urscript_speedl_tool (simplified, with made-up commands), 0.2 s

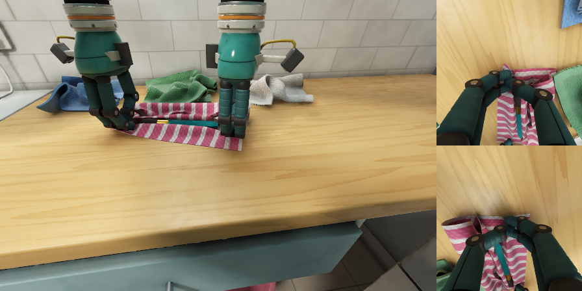R 28 163 280, 0 100 -2, -21 -2 -98, 0, tips 0 1 141, 12 1 144, -12 1 144. L -174 163 310, 0 100 -2, 20 2 98, 0, tips 0 0 141, 12 -5 145, -12 -2 144. Base. Head -11 35. Camera 1060, 0 57 82, 100 0 0

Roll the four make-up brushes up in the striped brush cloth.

right: speedl(in_tool([0.000, 0.001, -0.009, 0.00, 0.00, 0.00]), a=5)
right: rq_move(255)
right: set_thumb([0.000, 0.000, 0.000])
right: set_index([0.000, 0.000, 0.000])
right: set_middle([0.000, 0.000, 0.000])
left: speedl(in_tool([0.000, 0.000, -0.009, 0.00, 0.00, 0.00]), a=5)
left: rq_move(255)
left: set_thumb([0.000, 0.000, 0.000])
left: set_index([0.000, 0.000, 0.000])
left: set_middle([0.000, 0.000, 0.000])
set_base([0.000, 0.000, 0.00])
set_head([0.00, 0.00])
